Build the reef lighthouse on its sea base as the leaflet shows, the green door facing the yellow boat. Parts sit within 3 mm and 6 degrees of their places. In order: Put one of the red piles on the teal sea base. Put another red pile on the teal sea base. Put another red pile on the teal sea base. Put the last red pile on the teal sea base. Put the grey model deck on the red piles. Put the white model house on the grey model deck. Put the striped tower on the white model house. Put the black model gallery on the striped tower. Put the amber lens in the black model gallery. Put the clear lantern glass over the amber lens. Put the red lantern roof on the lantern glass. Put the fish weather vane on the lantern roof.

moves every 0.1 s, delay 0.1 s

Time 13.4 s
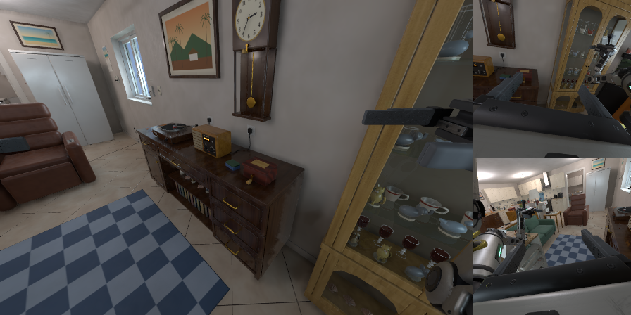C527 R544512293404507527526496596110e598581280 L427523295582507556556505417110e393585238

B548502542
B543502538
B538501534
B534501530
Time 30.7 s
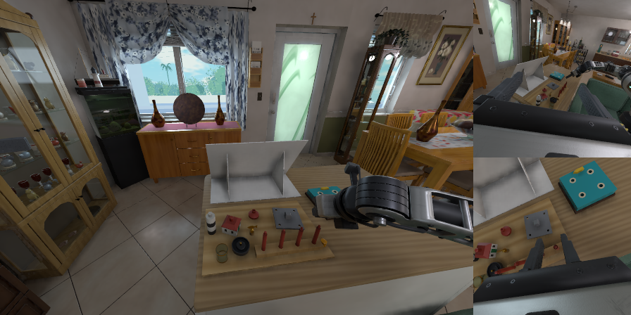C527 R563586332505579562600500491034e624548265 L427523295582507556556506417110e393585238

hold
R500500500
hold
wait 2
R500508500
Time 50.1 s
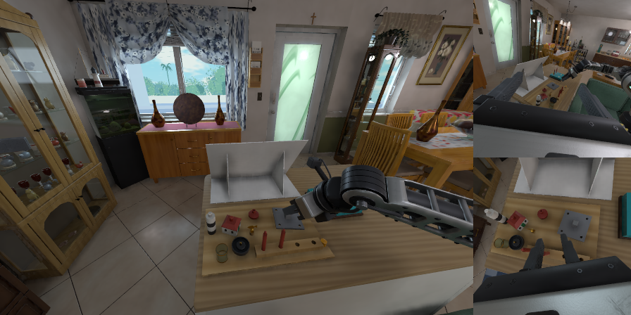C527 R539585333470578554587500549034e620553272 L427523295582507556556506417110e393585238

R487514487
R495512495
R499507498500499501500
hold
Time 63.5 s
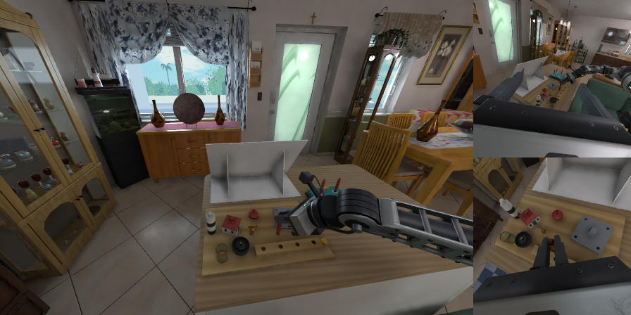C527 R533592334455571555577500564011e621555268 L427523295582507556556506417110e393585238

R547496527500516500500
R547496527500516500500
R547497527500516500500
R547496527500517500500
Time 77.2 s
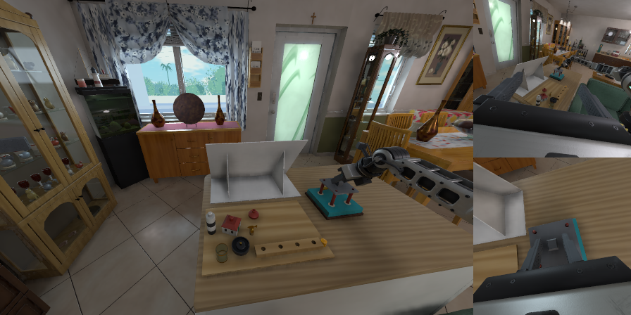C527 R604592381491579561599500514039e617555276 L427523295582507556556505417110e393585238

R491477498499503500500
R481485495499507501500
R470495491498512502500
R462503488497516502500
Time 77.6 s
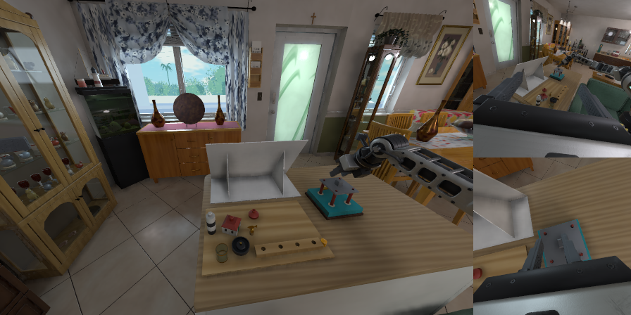C527 R599584379495580560600502506036e617552277 L427523295582507556556506417110e393585238

R457506487496517502500
R456507487496518502500
R457506487497518503500
R457506487497518503500
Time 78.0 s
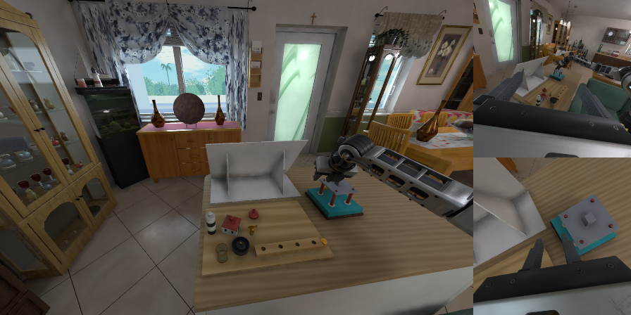C527 R580586374508583556598504480036e613556281 L427523295582507556556506417110e393585238

R457507486496519502500
R458507486496519502500
R458506487496518503500
R458506486496518503500e467504523
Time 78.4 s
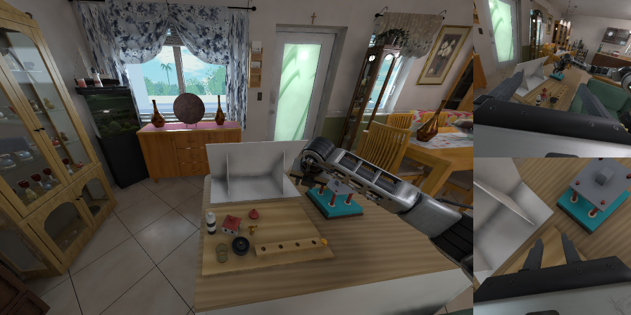C527 R562589368519586548589506454036e602561291 L427523295582507556556506417110e393585238

R458506486496518502500e470493523
R458506486497518502500e471487522
R459506486497518503500e470485521
R458505486496518503500e466484520
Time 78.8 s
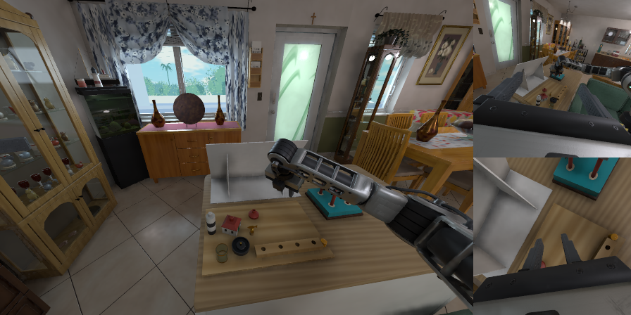C527 R543592362527589537573506432036e588560301 L427523295582507556556506417110e393585238

R457505485496518503500e463483519
R456506485496518503500e462483516
R456506485496519502500e460483513
R456506485497518502500e458481511
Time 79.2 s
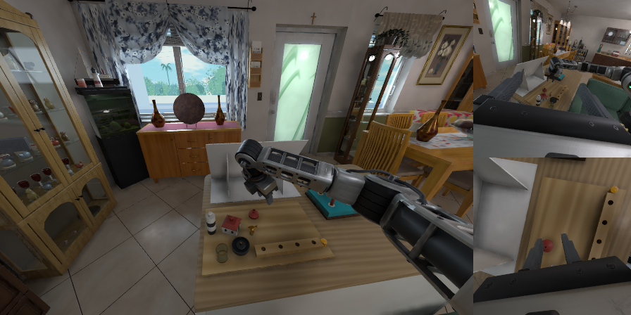C527 R525594356532592524551504414036e573553309 L427523295582507556556506417110e393585238

R455506485497517503500e459483507
R459505486497516503500e461484504
R465504488497514502500e465487501
R473503492498510502500e473495499
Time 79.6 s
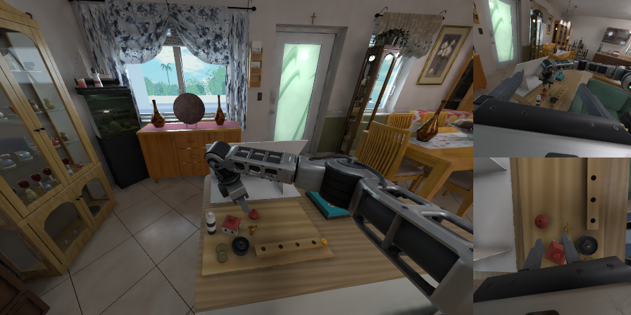C527 R506596349534593511528501404036e555545312 L427523295582507556556506417110e393585238

R481502494499507502500e483501498
R490502496e491502499
R496501499500501500500e497500499
R499500500
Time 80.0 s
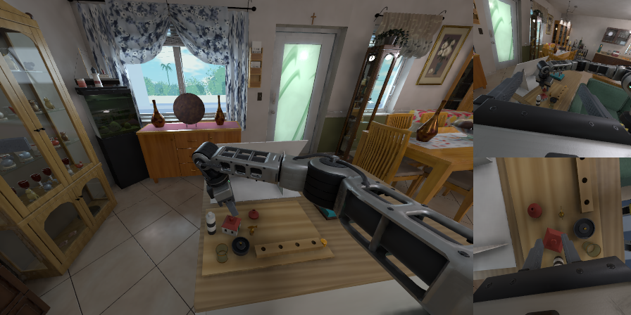C527 R499597347533594506519500402036e546544312 L427523295582507556556506417110e393585238

hold
hold
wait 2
R501508501
R501515501
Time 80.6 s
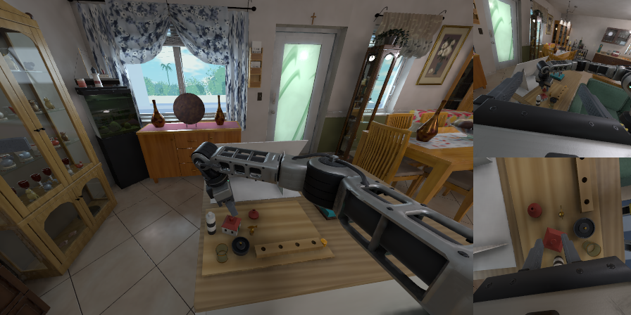C527 R499597347533594506519500402036e546544312 L427523295582507556556506417110e393585238

R501520500
R500520500
R500517500
R500511500
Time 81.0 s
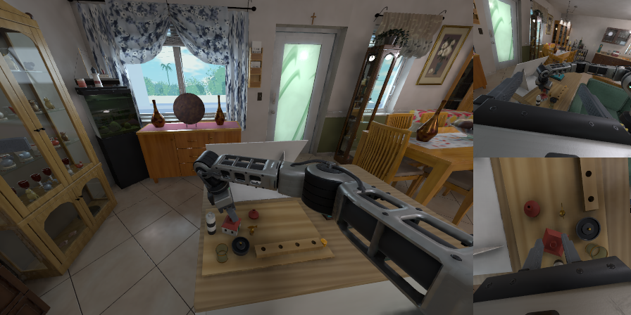C527 R500605347533594506519500402036e545548311 L427523295582507556556506417110e393585238

R501505500
hold
hold
R500500500500500500471
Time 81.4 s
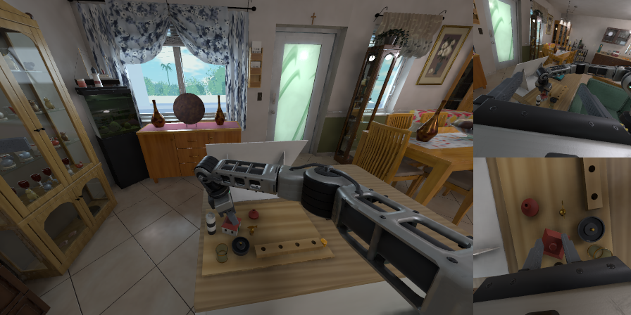C527 R500608347533594506519500402036e545549311 L427523295582507556556506417110e393585238

hold
hold
hold
hold
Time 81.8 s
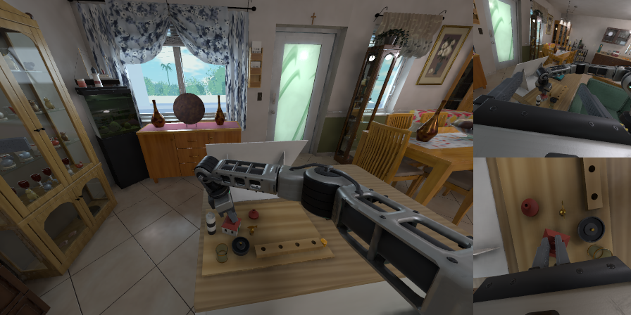C527 R500608347534594506519500402013e545549311 L427523295582507556556506417110e393585238

hold
R500490501
R501479501
R504468502500498500500
R508464503500495500500e510477504
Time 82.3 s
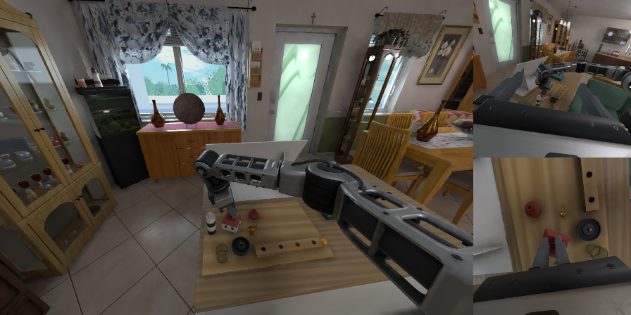C527 R500602348533594507519500402013e546547311 L427523295582507556556505417110e393585238

R516465506500491500500e519469504
R524471508500488500500e526469502 Le500500500
R529480510499485500500e531478500
R532488511499483500500
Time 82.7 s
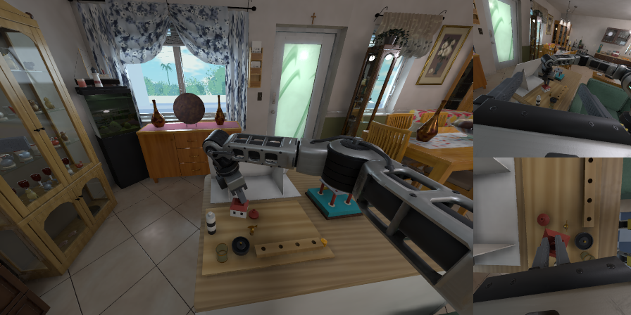C527 R507589350532594511531500405013e554535313 L427523295582507556556505417110e393585238

R533493512500482500500
R532493512500481500500
R532494511500481500500
R532494512500482500500
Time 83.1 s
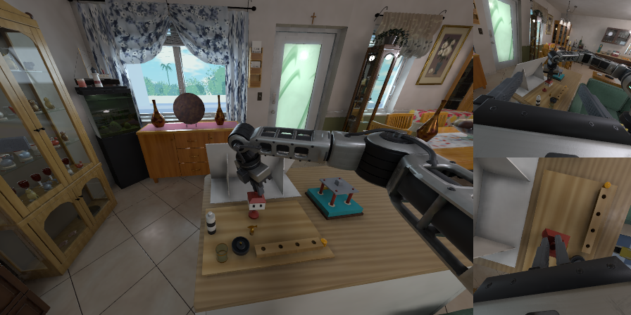C527 R522585356527594520559500419013e569531311 L427523295582507556556506417110e393585238

R532493512500482500500
R532493512500482500500
R533493511500481500500
R533494511500481500500
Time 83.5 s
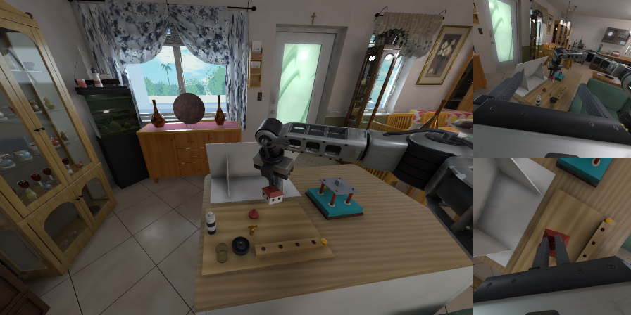C527 R535582360522594526576500435013e583530307 L427523295582507556556506417110e393585238

R532493511501482500500
R532493511501482500500
R533493511500481500500
R533493511500481500500
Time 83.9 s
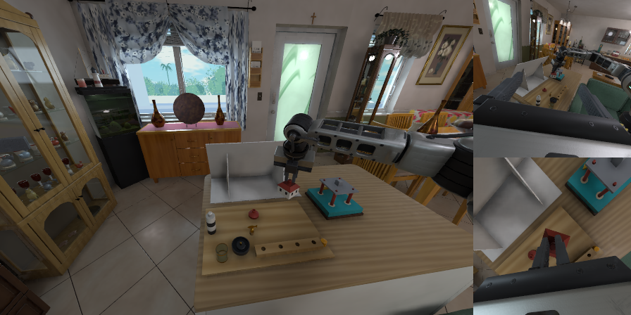C527 R551579365513594532593500463013e596530300 L427523295582507556556506417110e393585238

R532493511500481500500
R532494511500481500500
R532494511500482500500
R532493511500482500500
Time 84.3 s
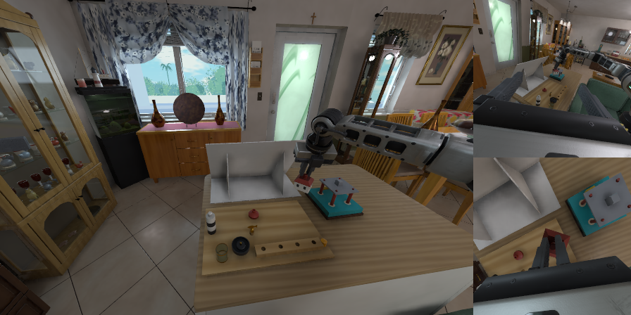C527 R565577370503594534600500490013e604531294 L427523295582507556556506417110e393585238

R532493510500481499500
R532494510501481500500
R532494510501481500500
R531494509500481500500
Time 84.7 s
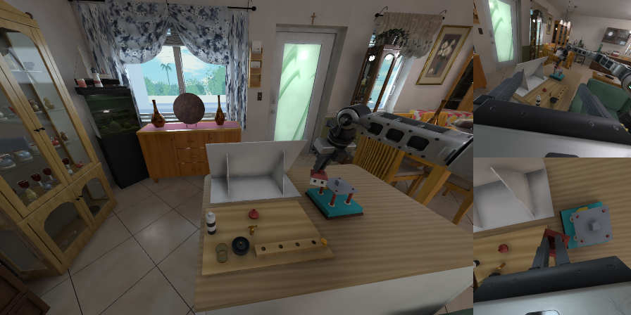C527 R577574374495594534599500515013e608532290 L427523295582507556556506417110e393585238

R531493509500481499500
R531493510500481499500
R531494510500482500500
R530496509500483500500
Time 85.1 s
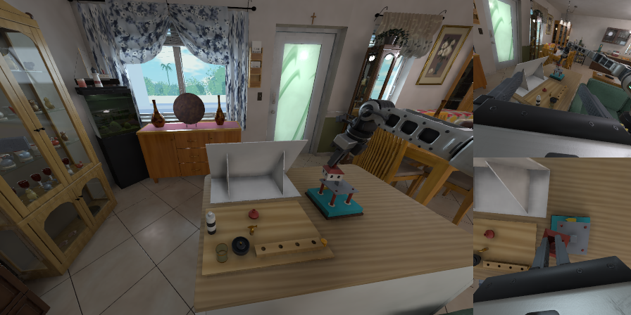C527 R592571379484594530589501545013e608532291 L427523295582507556556506417110e393585238

R526502507501485499500
R519508506501489499500
R511512503500494499500
R504511501
